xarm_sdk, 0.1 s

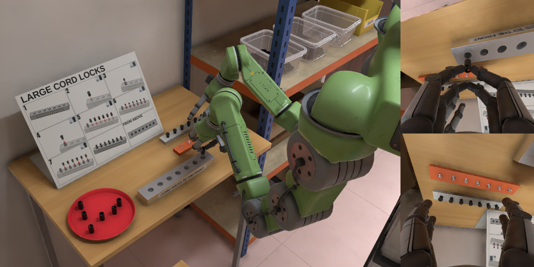R 591 -187 105, 39 2 -92, -6 100 0, 126, tips 18 -74 147, 18 74 147, -18 74 147, -18 -74 147. L 517 -56 82, 41 -20 -89, 44 90 0, 8, tips 18 13 147, 18 -12 147, -18 -6 145, -18 6 145. Base. Camera -24 780 943, 42 -64 -64, -81 -58 4
right.set_servo_cartesian([591.4, -187.0, 105.3, -179.9, 22.8, -176.7])
right.set_gripper_position(850)
right.move_thumb(18.4, -73.8, 146.7)
right.move_index(18.4, 73.6, 146.7)
right.move_middle(-18.4, 73.6, 146.7)
right.move_ring(-18.4, -73.6, 146.7)
left.set_servo_cartesian([517.0, -55.8, 82.2, -180.0, 27.0, 154.2])
left.set_gripper_position(55)
left.move_thumb(18.4, 12.5, 146.5)
left.move_index(18.4, -11.6, 146.6)
left.move_middle(-18.4, -5.5, 145.2)
left.move_ring(-18.4, 5.5, 145.3)
base.move(0.0, 0.0, 0.0)

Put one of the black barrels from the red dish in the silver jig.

right.set_servo_cartesian([591.4, -187.1, 105.3, -179.9, 22.8, -176.7])
left.set_servo_cartesian([516.8, -55.5, 76.5, -180.0, 27.0, 154.2])
left.set_gripper_position(0)
left.move_thumb(18.4, 0.7, 141.6)
left.move_index(18.4, 5.8, 138.8)
left.move_middle(-18.4, 8.4, 138.1)
left.move_ring(-18.4, -8.4, 138.1)
base.move(-0.1, -0.1, 0.0)
